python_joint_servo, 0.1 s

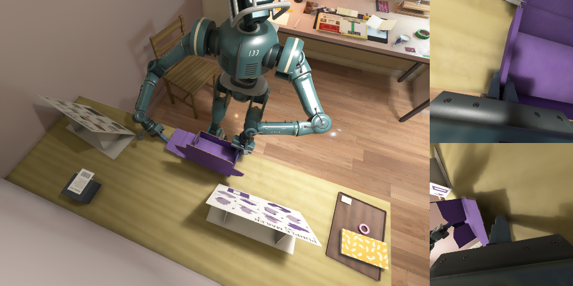R joints 34 51 -43 74 106 -69 -1, 486 -275 18, 10 71 -70, 2 -70 -71, 0. L joints 58 44 -83 116 47 -74 75, 432 130 43, 32 -11 -94, 0 -99 12, 9. Torso joints 435. Base. Camera 854 187 1007, -41 -18 -89, -38 93 -2
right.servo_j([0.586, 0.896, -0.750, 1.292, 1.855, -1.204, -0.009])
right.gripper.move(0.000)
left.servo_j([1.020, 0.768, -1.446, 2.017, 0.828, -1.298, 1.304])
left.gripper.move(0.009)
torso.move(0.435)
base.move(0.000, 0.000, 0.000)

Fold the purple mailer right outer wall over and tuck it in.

right.servo_j([0.567, 0.885, -0.732, 1.327, 1.886, -1.187, 0.003])
left.servo_j([1.011, 0.766, -1.449, 2.005, 0.825, -1.288, 1.308])
left.gripper.move(0.000)
